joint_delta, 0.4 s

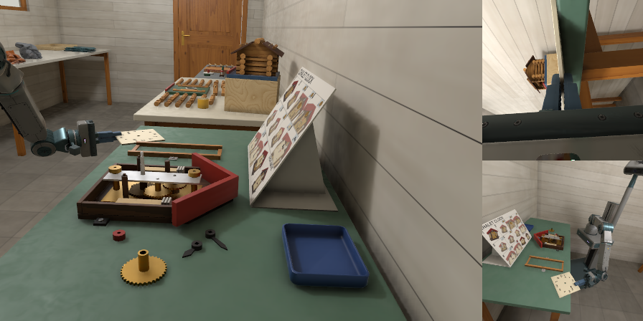R joints -63 77 2 71 -118 75 61, 549 554 822, 100 8 0, 0 0 -100, 4. Torso joints 497. Base. Camera 414 -680 1186, 41 84 -35, 91 -42 5

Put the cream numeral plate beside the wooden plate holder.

R502497502503501496503518 B500500500
